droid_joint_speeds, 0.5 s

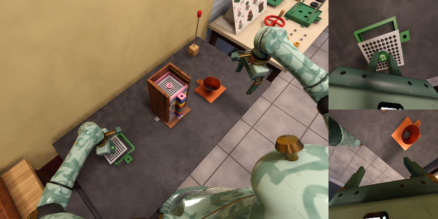R joints 79 35 -59 85 129 -141 8, 535 -232 299, -1 1 -100, 100 1 -1, 110. L joints 26 60 -37 95 96 -95 -36, 404 395 66, -2 -12 -99, -100 -7 3, 27. Torso joints 365. Base. Camera 136 169 895, 47 -6 -88, -16 -99 -1

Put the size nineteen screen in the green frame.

[0.00, 0.00, 0.00, 0.00, 0.00, 0.00, 0.00, 0.00, 0.08, -0.09, -0.02, -0.08, 0.06, -0.05, 0.03, 0.88, 0.000, 0.000, 0.000, 0.000]
